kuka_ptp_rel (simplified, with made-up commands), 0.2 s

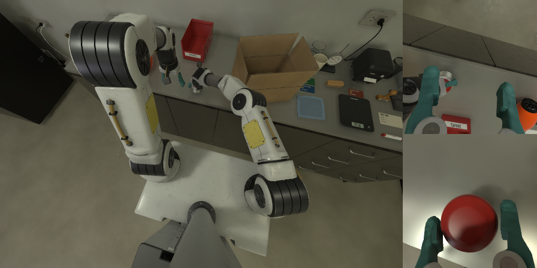R joints -23 81 35 48 -63 33 -141, 581 210 895, 45 26 -86, 49 -87 0, 72. L joints 12 13 -1 114 0 53 -14, 417 264 1079, 0 0 -100, 0 100 0, 72. Torso joints 731. Camera -1 18 1609, 37 10 -92, 27 -96 0

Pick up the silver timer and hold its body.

R: PTP_REL {A1 -0.38, A2 0.87, A3 0.16, A4 -1.41, A5 0.20, A6 0.24, A7 -0.70}
